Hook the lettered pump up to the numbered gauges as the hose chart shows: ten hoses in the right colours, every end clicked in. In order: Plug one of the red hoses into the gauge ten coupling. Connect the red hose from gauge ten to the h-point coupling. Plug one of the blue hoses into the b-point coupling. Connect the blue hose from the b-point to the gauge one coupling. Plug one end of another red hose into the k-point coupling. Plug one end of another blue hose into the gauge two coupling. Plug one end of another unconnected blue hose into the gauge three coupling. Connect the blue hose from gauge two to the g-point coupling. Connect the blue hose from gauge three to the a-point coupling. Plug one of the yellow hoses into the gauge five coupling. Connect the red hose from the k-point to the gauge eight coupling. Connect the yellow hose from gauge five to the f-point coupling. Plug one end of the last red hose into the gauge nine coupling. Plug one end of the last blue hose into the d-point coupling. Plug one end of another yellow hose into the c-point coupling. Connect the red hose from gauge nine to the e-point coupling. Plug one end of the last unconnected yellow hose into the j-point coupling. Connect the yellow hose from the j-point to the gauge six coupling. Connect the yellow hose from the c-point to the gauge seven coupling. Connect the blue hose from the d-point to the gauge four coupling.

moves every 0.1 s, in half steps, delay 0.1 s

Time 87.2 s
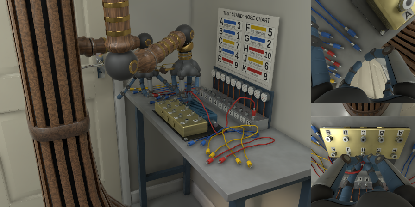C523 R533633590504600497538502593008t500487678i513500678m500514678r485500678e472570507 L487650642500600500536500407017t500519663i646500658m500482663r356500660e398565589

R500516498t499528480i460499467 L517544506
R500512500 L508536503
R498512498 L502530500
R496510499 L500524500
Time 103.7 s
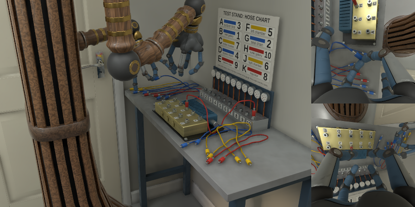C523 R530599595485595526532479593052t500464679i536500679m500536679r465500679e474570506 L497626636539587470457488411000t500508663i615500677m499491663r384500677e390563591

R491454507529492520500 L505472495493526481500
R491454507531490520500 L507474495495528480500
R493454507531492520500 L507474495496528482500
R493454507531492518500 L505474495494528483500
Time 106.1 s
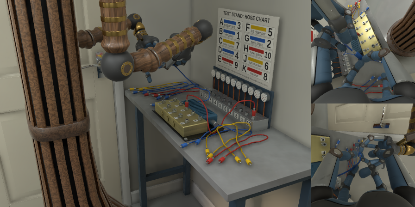C523 R511595619450556566532441574052t500464679i536500679m500536679r465500679e469570505 L503609630543571444421500439000t500509663i616500677m499491663r385500677e397566599

R482528519
R481532523t500505500i495500500r505500500
R484530518t500505500i495500500m500494500r506500500
R488522514t500505500i495500500m500494500r505500500
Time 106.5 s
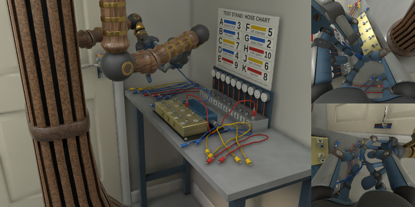C523 R508601624449556566532441574042t500469679i531500679m500531679r469500679e469570505 L503609630543571444421500439000t500509663i616500677m499491663r385500677e397566599

R491512509t500505500i495500500m500494500r506500500
R494504503t500505500i495500500m500494500r506500500
Rt500505500i495500500m500494500r506500500
Rt500505500i495500500m500494500r506500500
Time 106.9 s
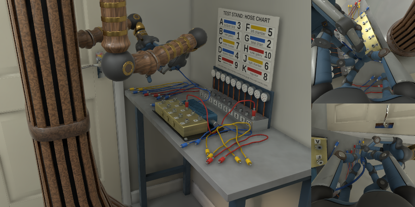C523 R507604626450556566532441574029t500476679i525500679m500524679r476500679e469570506 L503609630543571444421500439000t500509663i616500677m499491663r385500677e397566599

Rt500506500i494500500m500494500r506500500
Rt500506500i494500500m500493500r506500500
Rt500506499i494500499m500493499r506500499
Rt500506499i494500499m500493499r507500499
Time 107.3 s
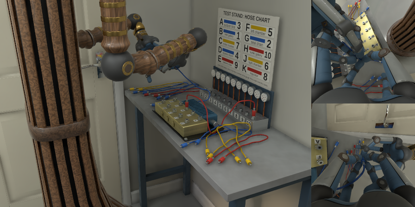C523 R507604626450556566532441574015t500482679i519500679m500517680r483500680e469570506 L503609630543571444421500439000t500509663i616500677m499491663r385500677e397566599

Rt500500499i494500499r502500499
Ri498500500m500498499
Rt500513493i484500491m500481489r518500489
Rt500524486i470500479m500467477r533500478
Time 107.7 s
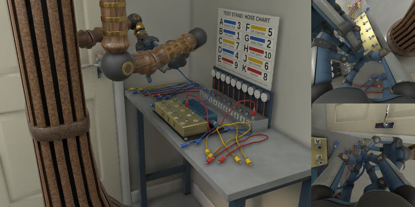C523 R507604626450556566532441574012t500482679i516500679m500514680r484500680e469570506 L503609630543571444421500439000t500509664i616500677m499491663r385500677e397566599

Rt500524486i470500478m500467476r533500477
Ri471500479
hold
Rm500468477
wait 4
R499498496
hold
hold
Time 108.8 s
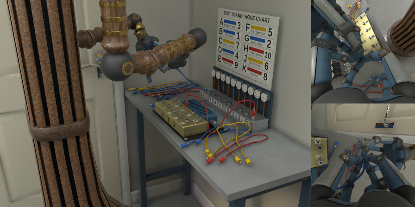C523 R507604626450556566532441574008t500485678i514500678m500513679r486501679e469570506 L503609630543571444421500439000t500509664i616500677m500491663r385500677e397566599

Lt500493494m501511492
L498500498t500497498m500504497
L498502498t500501500m500499500
L496504501t500502500
L487512512t500503500m500498500
L477518525t500503500m499497500
L469500536t500505500i509500496m500494500r491500496
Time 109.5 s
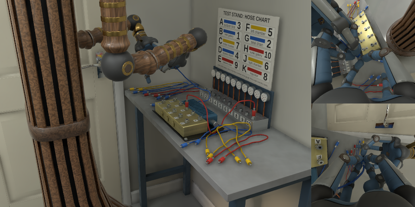C523 R507604626450556566532441574008t500485678i514500678m500513679r486501679e469570506 L501611632543571444421500439002t500511664i616500677m500490663r385500677e397566599

L462476545t500507500i517500490m500492500r481500489
L462466545i517500490r480500488
L465468541500500500500i514500490r481500488
L474474530t500501499i515500489r486500490
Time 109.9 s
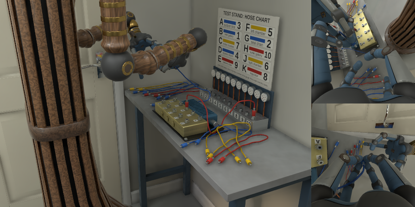C523 R507604626450556566532441574008t500485678i514500678m500513679r486501679e469570505 L494607643543571444421500439016t500518664i632500669m500482663r367500667e399567600

L482480519i512500491r491500493
L489488510i508500493
L494494503i503500497r496500496
Li502500498
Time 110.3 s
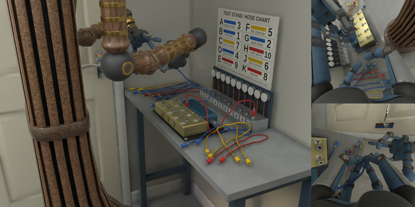C523 R507604626450556566532441574008t500485678i514500678m500513679r486501679e469570505 L490603647543571444421500439018t500519663i643500660m500481663r357500660e401567602

Li503500497
Lr496500496
Li505500496
Li505500496
hold
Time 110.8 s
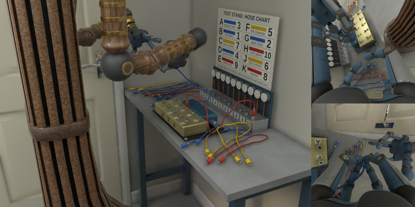C523 R507604626450556566532441574008t500485678i514500678m500513679r486501679e469570505 L490603647543571444421500439018t500519663i644500660m500481663r357500661e401567602

R501500492496502499500 L497504496502498502500i501500499
R504502483489504493500 L497514494503494508500
R504506473482506488500 L497524490506490513500
R503508465478506485500 L496532488508486517500i502500498
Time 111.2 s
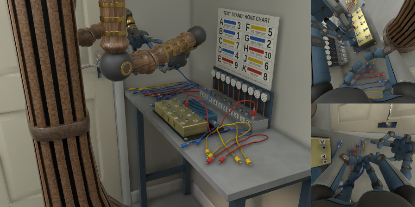C523 R508604623453561563532445577008t500485678i514500678m500513679r486501679e468570505 L490606647542573446423498437018t500519663i644500659m500481663r357500661e400567601

R507508461474508483500t500523485i469500478m500466475r534499476 L496536488509482519500
R509510460469510482500t500526483i466500474m500462471r537499472 L496540486509482521500
R507512461469510482500t500528480i463500470m500459467r541499468 L496542488511482521500
R507512461469510482500t500530479i461500468m500457465r542499466 L496544488511480521500
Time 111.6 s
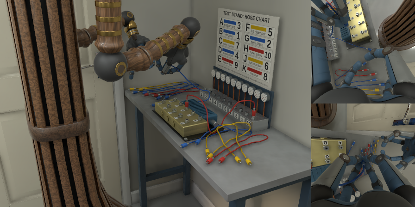C523 R510608615466578552531458585008t500486678i514500678m500513679r486501679e464570504 L489615645536582456432491427018t500519663i644500659m500481663r357500661e395566598

R509512458469510482500 L496542486511480523500
R507512459469508482500 L496542486511482523500
R507512461469508480500 L496544486511482523500
R507512461469510480500 L496544488511480521500
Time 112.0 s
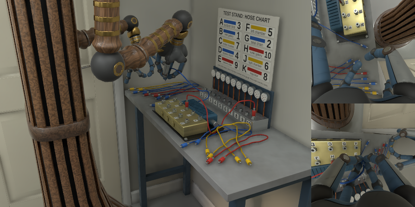C523 R512611606480592534533474591008t500486678i514500678m500513679r486501678e461570504 L488625643526591468446486417018t500519663i644500659m500481663r357500661e392565596

R507522463469510482500 L496542488511480521500
R504538467469510482500 L496542488511482523500
R501554478478508487500 L498544488511482523500
R497568494489502493500 L498544486509482521500
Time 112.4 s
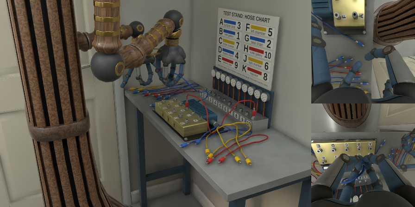C523 R514618598494599514538489592008t500486678i514500678m500513679r486501678e461570503 L487636641514597478462485409018t500519663i644500659m500481663r357500661e392564596

R496566503t500525483i467500475m500463472r536499473 L498540488509484519500
R498548500t500523485i470500478m500466475r533499476 L497536490509484519500
R498530498t500522486i471500479m500467476r532499477 L497530490508486515500
R498514498i471500480m500468477r532499478 L499522492506490511500
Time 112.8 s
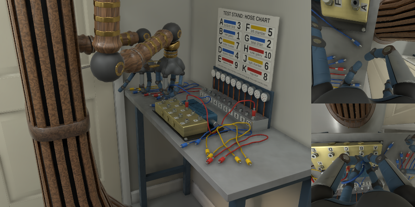C523 R514631598496599511538492592008t500486678i514500678m500513679r486501679e461570503 L487645640502599485476486404018t500519663i644500659m500481663r357500661e396566597

R497504496 L497516494505494507500
L497512496
L498506498
L500500498500500500500
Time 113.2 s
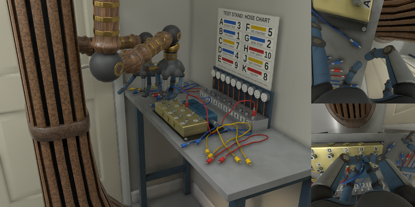C523 R514632598496599511538492592008t500486678i514500678m500513679r486501679e460570503 L486649639498599488480488403018t500519663i644500659m500481663r357500661e397566597

hold
hold
R500508500 L503506496500492500500
R500518500 L509512491500486500500
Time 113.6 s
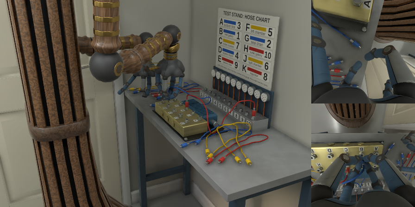C523 R514633598496599511538491592008t500486678i514500678m500513679r486501679e460570503 L487649639498599488481488402018t500519663i644500659m500481663r357500661e397566597

R498516500 L515518488500480500500
R498512498 L518520485500476500500
R497510496 L517522488500476500500
R498508498 L515522488500480498500
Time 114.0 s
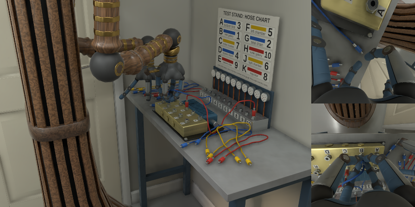C523 R514636598496599511538492592008t500485678i514500678m500513679r486501679e461570503 L490654636499599488498488401018t500519663i644500659m500481663r357500661e400567597

R498506498t500524484i468500476m500464473r535499474 L509522491500488498500
Rt500527482i464500472m500461469r539499470 L501524492500494500500
Rt500530479i461500468m500457465r542499466 L499524494
L499522496
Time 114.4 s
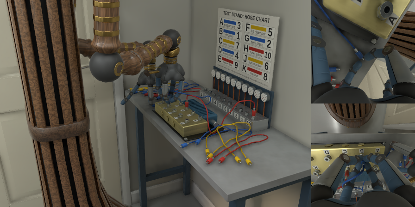C523 R514637598496599511538491592008t500486678i514500678m500513679r486501679e461570503 L492659635500599487506487401018t500519663i644500659m500481663r357500661e401567597

L500512498
hold
hold
R498506498e495500505 Lt500495500i502500498m500504501r497500497
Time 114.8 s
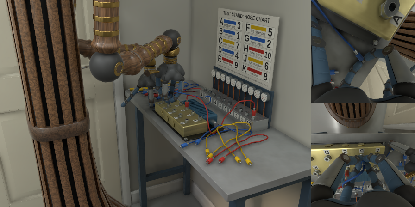C523 R514637598496599511538491592008t500486678i514500678m500513679r486501679e461570503 L492661635500599488506488401017t500519663i644500659m500482662r357500661e402567597

R498510498
R498512498 Lt500495500
R498512498 Lt500495500m500504501r496500496
R498514498 Lt500500499m501500500
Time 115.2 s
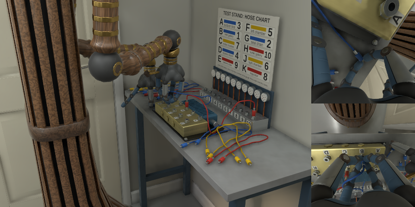C523 R514638598496599511538491592008t500486678i514500678m500513679r486501679e460570503 L492661635500599488506488401008t500514663i643500660m500487662r359500662e402567597

R498514498 Lt500494495i501500499m500510493r498500498
Lt500488489i497500502m500518484r501500501
Lt500482485i493500505m500525476r504500504
Lt500484487i492500506m500522480r506500505
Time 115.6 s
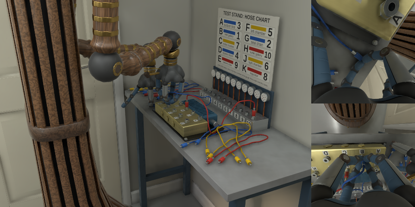C523 R514639598496599511538491592008t500486678i514500678m500513679r486501679e460570503 L492662635500599487506487401000t500510660i640500663m500491659r361500663e402567597

Lt500485488i493500505r507500505
Li494500504r508500505
R498506498 L496496499t500486488m500523479r506500504
R498502498 L496492499500500502500t500485487i496500503m500524478r507500504
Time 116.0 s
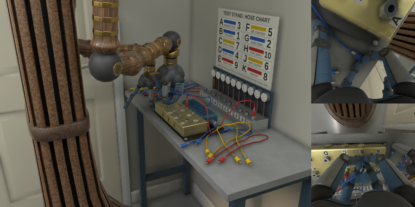C523 R514639598496599511538491592008t500486678i514500678m500513679r486501679e460570503 L492661635502599488506487401000t500509660i633500668m500491660r370500670e401567597

R498500500 L496488499r507500504
R498496498 L498488500
L498490500r506500503
hold
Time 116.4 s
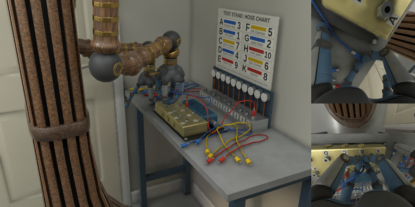C523 R514638598496599511538492592008t500486678i514500678m500513679r486501679e460570503 L492659635501599488506488401000t500509660i628500672m500491660r376500674e401567596

Rt500528481i463500471m500459468r540499469 Li501500499r505500502
Rt500523485i470500478m500466475r533499476
L500496498m500524477r504500502
Rt500514490i480500485m500477483r523499484 L501476496
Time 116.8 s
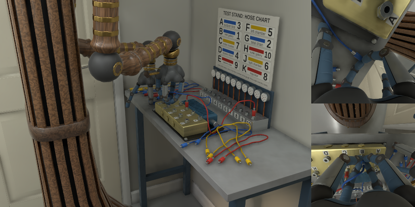C523 R514638598496599511538491592008t500486678i514500678m500513679r486501679e460570503 L492658635501599488506488401000t500509660i625500673m500491660r382500676e401567596

R500498500t500496497i502500496m500500494r500499495 L503450494
R498500498t500480501i519500500m500520499r481499499 L503436492499508492500
R498498498t500482501i522501502m500524501r478500501 L505432493496516484500
R500486498t500482502i521501503m500524503r476500502 L506442497493522481500
